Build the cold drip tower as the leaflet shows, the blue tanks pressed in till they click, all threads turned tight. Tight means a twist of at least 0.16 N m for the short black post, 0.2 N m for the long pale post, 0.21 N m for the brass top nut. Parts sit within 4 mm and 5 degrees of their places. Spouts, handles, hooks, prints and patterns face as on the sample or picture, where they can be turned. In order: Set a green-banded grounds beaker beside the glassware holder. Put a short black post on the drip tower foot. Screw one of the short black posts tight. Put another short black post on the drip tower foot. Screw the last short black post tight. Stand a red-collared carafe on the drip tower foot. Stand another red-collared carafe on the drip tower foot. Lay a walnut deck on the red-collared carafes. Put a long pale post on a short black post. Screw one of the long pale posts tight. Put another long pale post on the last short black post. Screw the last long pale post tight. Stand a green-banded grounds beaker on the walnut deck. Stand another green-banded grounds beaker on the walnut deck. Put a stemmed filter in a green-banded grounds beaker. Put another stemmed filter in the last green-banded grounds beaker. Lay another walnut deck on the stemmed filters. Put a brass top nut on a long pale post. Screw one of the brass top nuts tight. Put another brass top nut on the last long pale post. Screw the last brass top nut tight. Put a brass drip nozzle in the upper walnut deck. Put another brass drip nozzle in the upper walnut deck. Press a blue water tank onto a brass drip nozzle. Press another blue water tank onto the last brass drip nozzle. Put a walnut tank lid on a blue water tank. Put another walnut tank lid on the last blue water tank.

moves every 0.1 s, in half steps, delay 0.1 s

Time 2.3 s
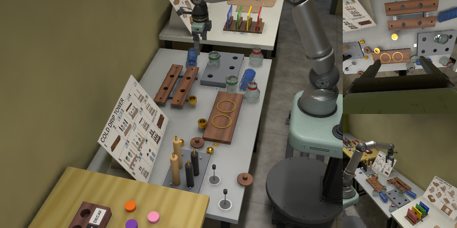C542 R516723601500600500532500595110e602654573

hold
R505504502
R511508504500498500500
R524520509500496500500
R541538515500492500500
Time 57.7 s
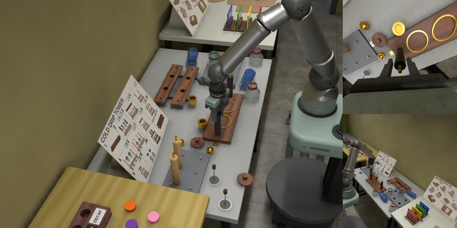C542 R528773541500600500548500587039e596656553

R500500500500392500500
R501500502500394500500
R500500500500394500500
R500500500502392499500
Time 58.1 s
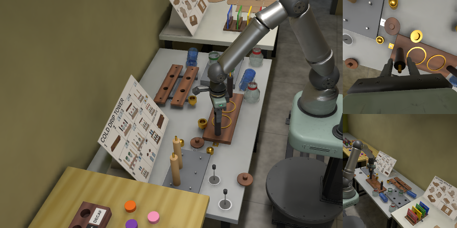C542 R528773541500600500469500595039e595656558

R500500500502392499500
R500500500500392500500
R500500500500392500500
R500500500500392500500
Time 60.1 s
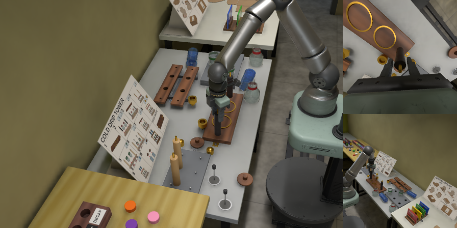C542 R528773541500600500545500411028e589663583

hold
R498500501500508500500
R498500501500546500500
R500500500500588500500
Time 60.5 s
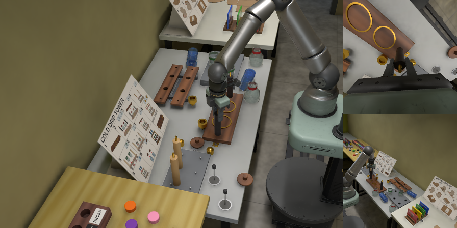C542 R528773541500600500538500408028e590662582

R500500500500606500500
R498500501500608500500
R498500501500608500500
R498500501500608500500
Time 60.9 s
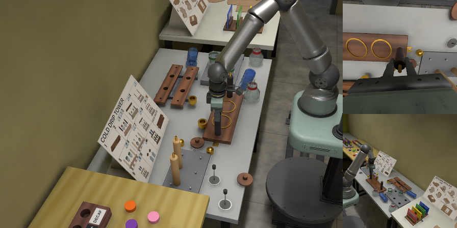C542 R528773541500600500461500408028e592659574

R498500501500608500500
R498500501500608500500
R498500501500608500500
R500500500500608500500
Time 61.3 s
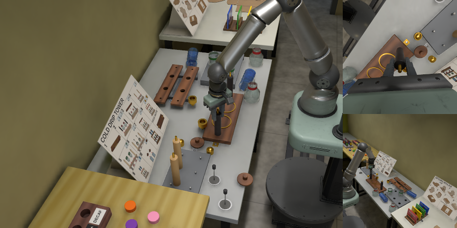C542 R528773541500600500406500466028e593658567

R500500500500608500500
R500500500500608500500
R500500500500608500500
R500500500500608500500
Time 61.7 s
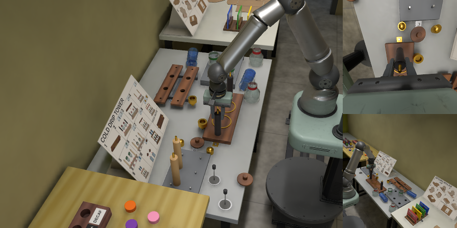C542 R528773541500600500412500547028e594657561

R500500500500608500500
R500500500500608500500
R500500500500608500500
R500500500500608500500
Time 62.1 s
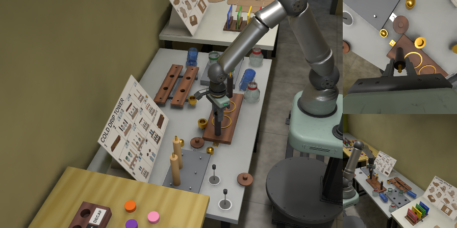C542 R528773541500600500475500597028e595656556

R500500500500608500500
R500500500500608500500
R500500500500608500500
R500500500500608500500
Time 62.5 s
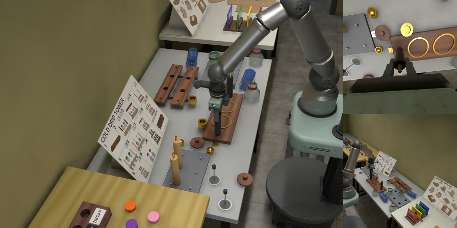C542 R528773541500600500555500584028e596656552

R500500500500608500500
R500500500500608500500
R500500500500608500500
R500500500500608500500
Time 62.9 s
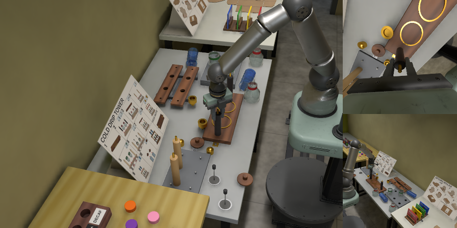C542 R528773541500600500599500516028e597656547

R500500500500608500500
R500500500500608500500
R500500500500608500500
R500500500500608500500
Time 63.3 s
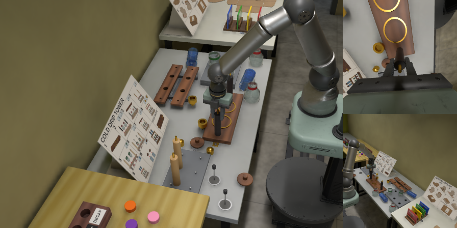C542 R528773541500600500579500438028e597657542

R500500500500608500500
R500500500500600500500
R498500501500562500500
hold
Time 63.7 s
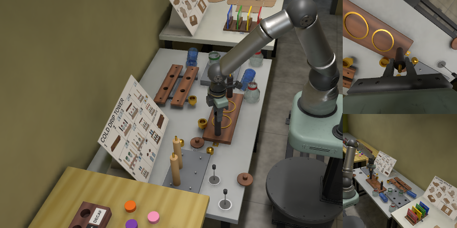C542 R528773541500600500515500401028e598657538

hold
hold
R500500500500500500511
hold
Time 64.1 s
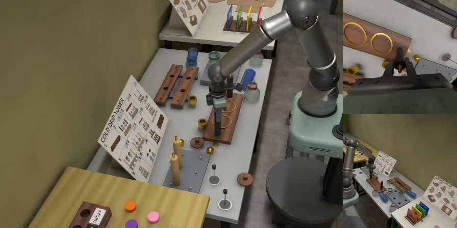C542 R528773541500600500510500401039e598657538

R500500500500498500500
hold
R500500500500474500500
R500500500500430500500
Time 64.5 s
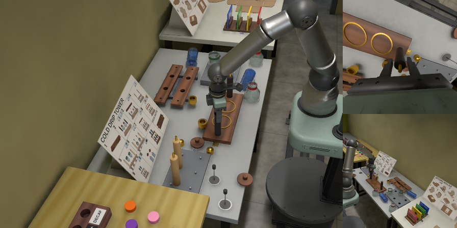C542 R528773541500600500519500402039e598657538

R500500500500402500500
R500500500500394500500
R500500500500392500500
R500500500500390500500
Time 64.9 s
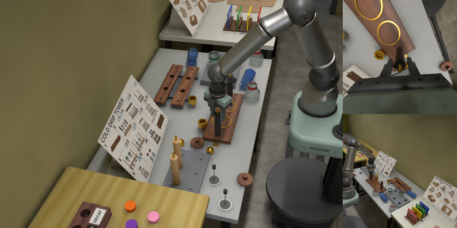C542 R528773541500600500583500444039e597656543

R500500500500390500500
R500500500500392500500
R500500500500392500500
R500500500500392500500
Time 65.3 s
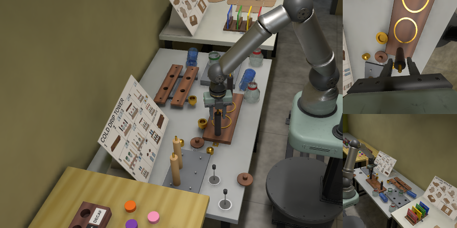C542 R528773541500600500597500524039e597656548

R500500500500392500500
R500500500500392500500
R500500500499392498500
R500500500499392498500
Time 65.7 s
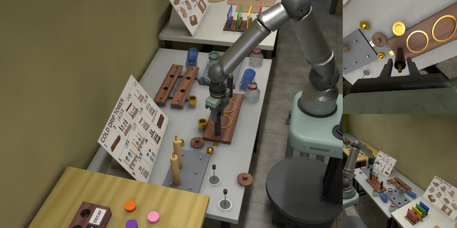C542 R528773541500600500548500588039e596656553

R500500500500390500500
R501500502501392502500
R500500500500392500500
R500500500500392500500
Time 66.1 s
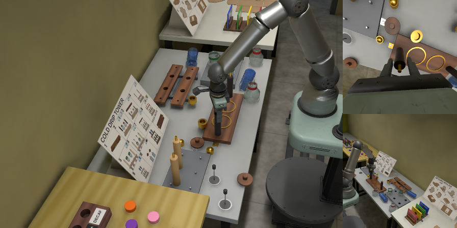C542 R528773541500600500467500594039e595656558

R498500501500392500500
R500500500500392500500
R500500500500392500500
R500500500500392500500
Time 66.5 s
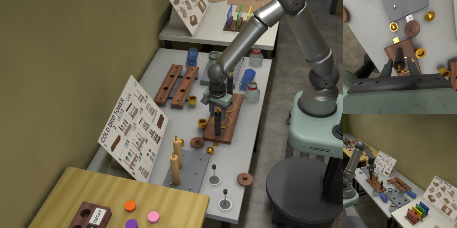C542 R528773541500600500408500539039e594657563

R500502500500392500500
R500502500500392500500
R500500500500392500500
R500500500500392500500
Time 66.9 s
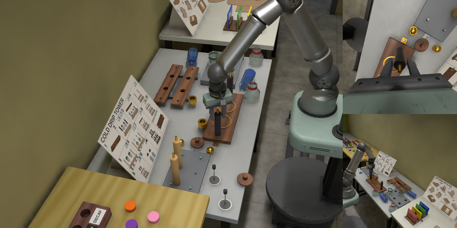C542 R528774541500600500409500458039e593658569

R500500500500390500500
R500500500500390500500
R500500500500392500500
R500500500500392500500e495508528
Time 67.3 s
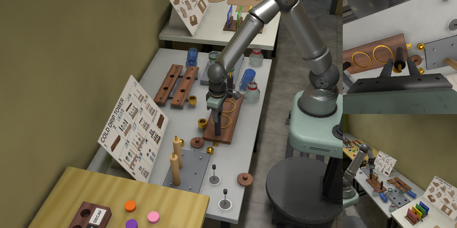C542 R528774541500600500470500404039e591660576

R500500500500392500500
R502502499500392500500e489518544
R501500502498418501500e489522550
R501500502498462501500
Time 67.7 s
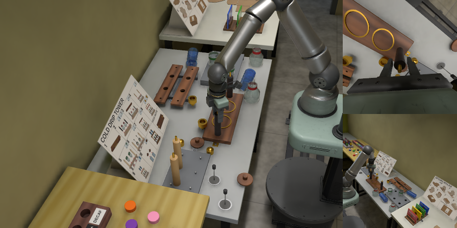C542 R528773541500600500544500410039e589664584

R500500500500490500500
hold
R500500500500502500461
R500500500
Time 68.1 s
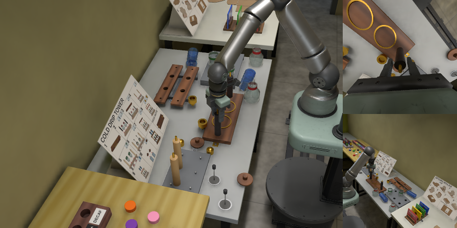C542 R528773541500600500548500412037e589664585

hold
hold
R498500501500524500500
R498500501500568500500
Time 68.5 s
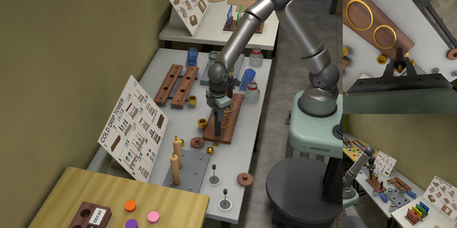C542 R528773541500600500541500409029e589664584

R498500501500598500500
R498500501500608500500
R498500501500608500500
R498500501500608500500
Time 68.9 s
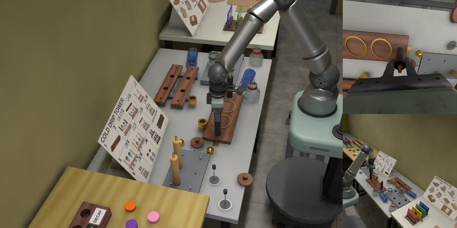C542 R528774541500600500465500406029e591660576

R498500501500608500500
R498500501500608500500
R498500501500608500500
R498500501500608500500
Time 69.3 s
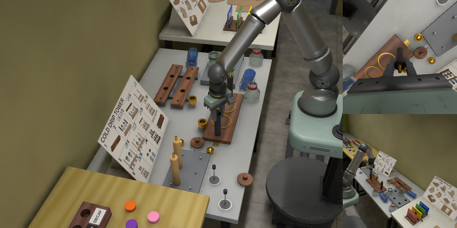C542 R528774540500600500408500462029e592658569

R498500501500608500500
R498500501500608500500
R499500503500608500500
R501500502500608500500
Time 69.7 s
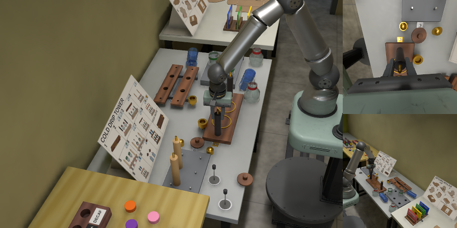C542 R528774540500600500409500542029e594657563

R501500502500608500500
R500500500500608500500
R500500500500608500500
R500500500500608500500
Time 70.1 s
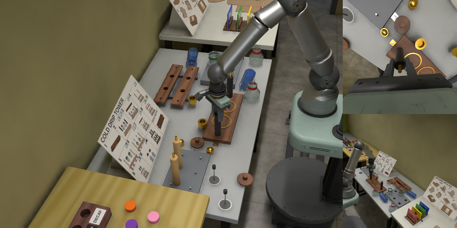C542 R528774541500600500470500595029e595656558

R501500502500608500500
R500500500500606500500
R500500500500606500500
R500500500500608500500
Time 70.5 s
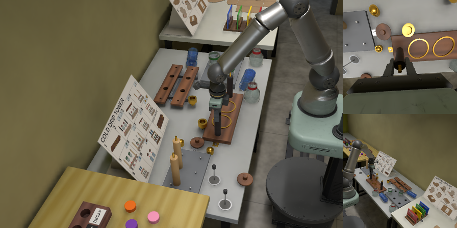C542 R528774541500600500549500587029e595656553

R500500500500608500500
R500500500500608500500
R500500500500608500500
R501500497500610500500
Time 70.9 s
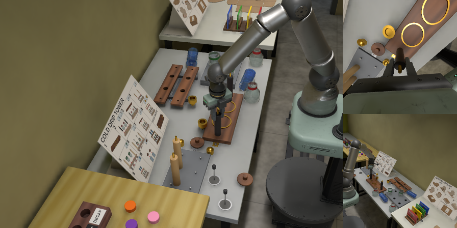C542 R528774541500600500597500525029e596656549

R500500500500614500500
R500502500500612500500
R500502500500612500500
R500502500500614500500
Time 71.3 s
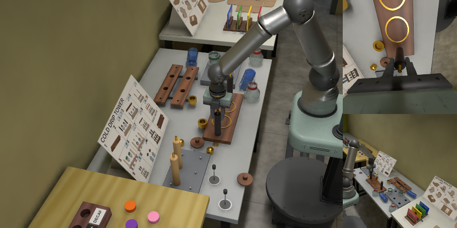C542 R528774540500600500584500445029e597656544

R501502502500612500500
R501502502500612500500
R500502500500588500500
R501502502501544497500
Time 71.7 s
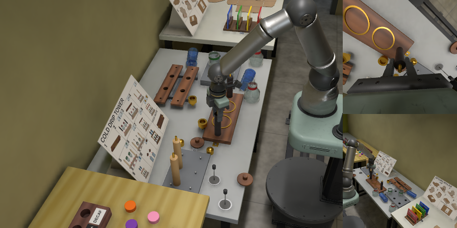C542 R528774540499600500525500403029e598657539

hold
hold
R503502501500504500516
hold
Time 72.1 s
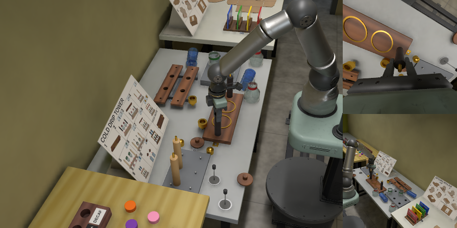C542 R528774541500600500520500402044e598657539

hold
hold
hold
hold
R500488500
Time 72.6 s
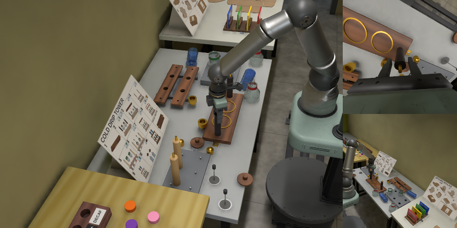C542 R528774541500600500518500402045e598657539

R500472500500498500500
R504452505500488500500
R510436513500478500500
R521430528500470500500
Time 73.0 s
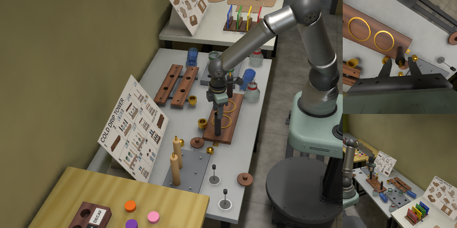C542 R529764542500600500527500404045e604654542

R531436541500466500500
R543452555500464500500
R553470567501464497500
R558488575501466497500
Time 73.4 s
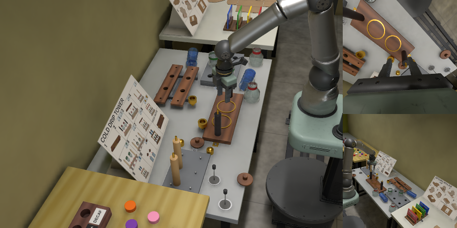C542 R538753554500600500552500415045e616649552

R561500580500466500522
R563508582500468500500
R563516582502470499500
R563522582502470499500
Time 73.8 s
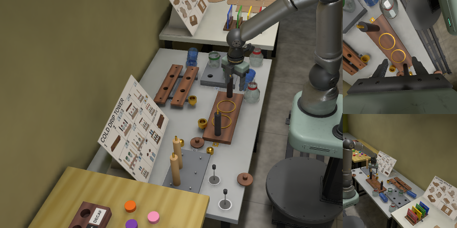C542 R552755572500600500571500430067e627646559

R563524582500472500500
R563528580500472500500
R560532579502470499500
R558538575502468499500
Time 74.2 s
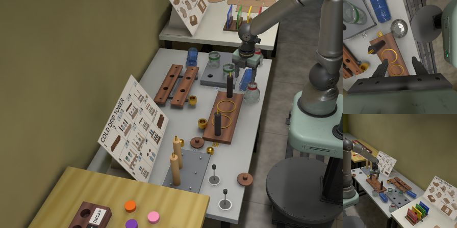C542 R566761589500600500585500448067e632646563

R553546568500468500500
R539550551500472500500
R522550532502478499500
R511540515502488499500
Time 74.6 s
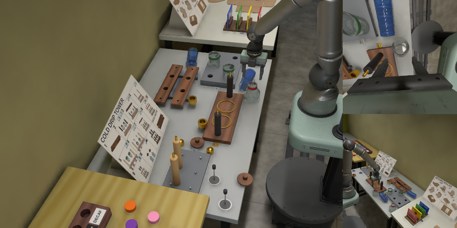C542 R575772601500600500594500466067e624647563

R502528506
R500516500
hold
hold
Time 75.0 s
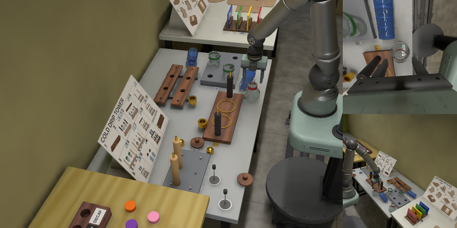C542 R575776601500600500595500468067e620648563

hold
R502510499
R503520501
R501530502
R500536500
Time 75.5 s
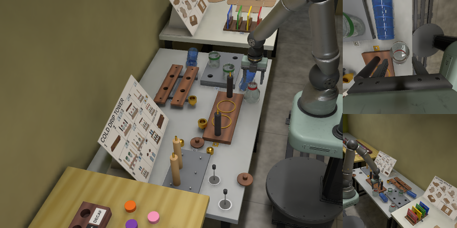C542 R576779602500600500595500468067e615649563

R499532498
R500522500
hold
R500502500
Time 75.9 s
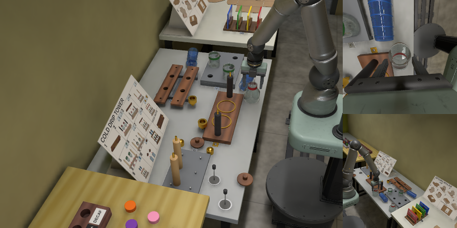C542 R576785601500600500595500468067e609651564

hold
R500500500500498500460
R500500500500498500460
R500500500500500500460
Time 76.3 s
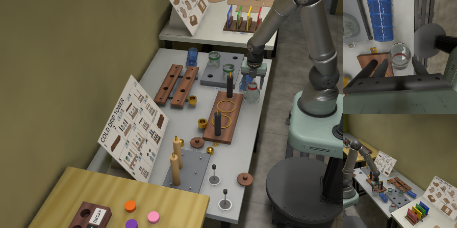C542 R576785601500600500595500469049e609651564

R500500500500500500490
R500500500500500500490
R500500500500500500490
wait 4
R500488500
R500476500
